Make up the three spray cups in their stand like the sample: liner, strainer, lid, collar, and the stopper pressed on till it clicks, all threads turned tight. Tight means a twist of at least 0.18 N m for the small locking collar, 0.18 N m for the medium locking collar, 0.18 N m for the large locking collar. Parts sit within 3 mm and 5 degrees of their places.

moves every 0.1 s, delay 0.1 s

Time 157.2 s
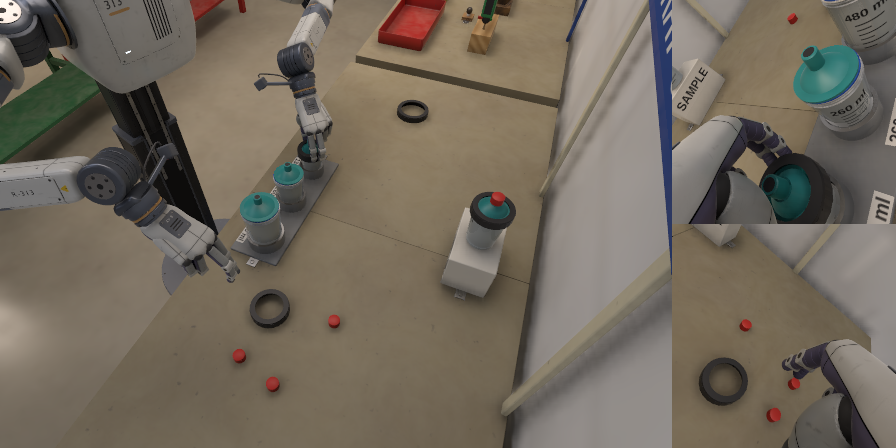C551 R438659356500600500592500461096t515490624i524604625m506605626r491540566l479539559e333615361 L481683463501600500473500596065t514495624i524414625m506414625r490459558l479459553e488624568

L500507501501543501500
L500507501501543501500
L499508501501545501500r500498499
L499508501501546501500
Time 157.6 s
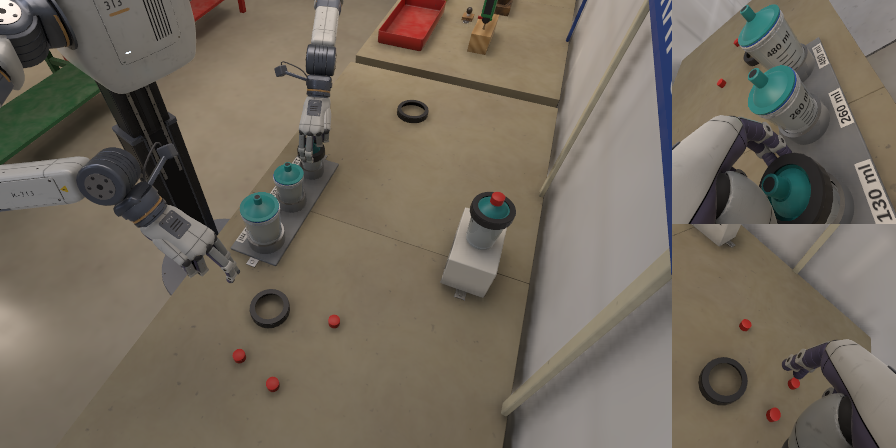C551 R438659356500600500592500461096t515490624i524604625m506605626r491540566l479539559e333615361 L481684463501600499531500595065t515495624i524414625m506414625r490458556l478458551e491619564

L499508501501549501500
L499508501501553500500
L499507501501555500500
L499507502502556500500
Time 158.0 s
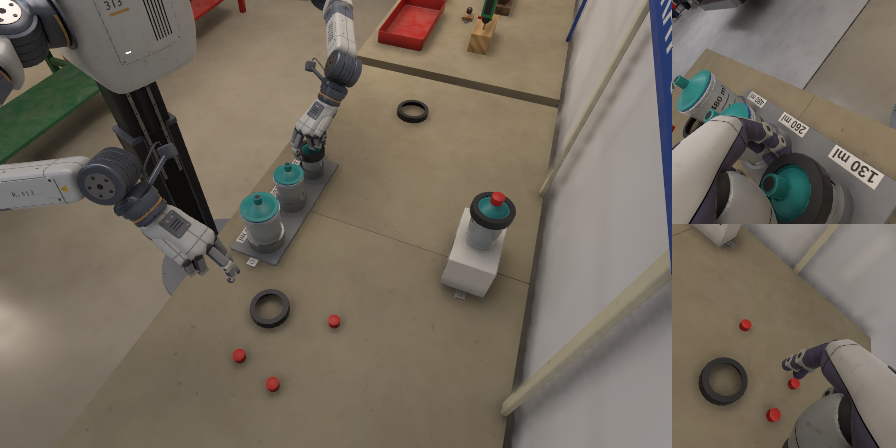C551 R438659356500600500592500461096t515490624i524604625m506605626r491540566l479539559e333615361 L480684463501600499588500547065t515495624i524414625m506414625r490457555l478458551e495623551

L499507502502556500500e507506450
L499507502502555500500e507499449
L500507502501540500500e505496463
L500507501501520500500
